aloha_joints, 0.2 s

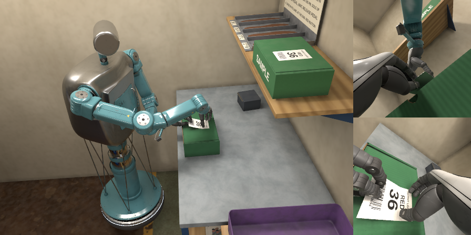R joints 77 -1 -63 51 81 -68 -42, 559 77 960, 0 1 -100, 12 99 1, 45, tips 15 16 124, 21 76 125, 4 76 125. L joints 23 4 -66 95 -89 -87 83, 479 44 969, 87 34 -37, -34 -13 -93, 0, tips 15 -42 123, 21 -56 125, 4 -57 124. Torso joints 324. Base. Camera 883 -1094 1901, -31 74 -60, 94 33 -8
[0.394, 0.066, -1.159, 1.652, -1.548, -1.518, 1.450, 0.00, 0.015, -0.042, 0.123, 0.021, -0.056, 0.125, 0.004, -0.057, 0.124, 1.338, -0.015, -1.094, 0.895, 1.418, -1.186, -0.726, 0.47, 0.015, 0.016, 0.124, 0.021, 0.076, 0.125, 0.004, 0.076, 0.125, 0.324, 0.000, 0.000, 0.000]

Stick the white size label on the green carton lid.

[0.397, 0.063, -1.156, 1.659, -1.545, -1.516, 1.439, 0.07, 0.015, -0.037, 0.123, 0.021, -0.061, 0.125, 0.004, -0.062, 0.124, 1.326, -0.013, -1.094, 0.888, 1.419, -1.176, -0.738, 0.31, 0.015, 0.021, 0.124, 0.021, 0.076, 0.126, 0.004, 0.077, 0.125, 0.323, 0.000, 0.000, 0.000]
